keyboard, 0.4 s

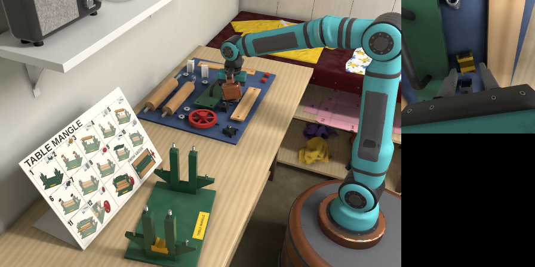R 136 893 1409, 0 100 0, 98 0 -22, 46. Base. Camera 934, 1 61 79, 100 -1 0

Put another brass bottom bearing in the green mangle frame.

> f2 e1 x29
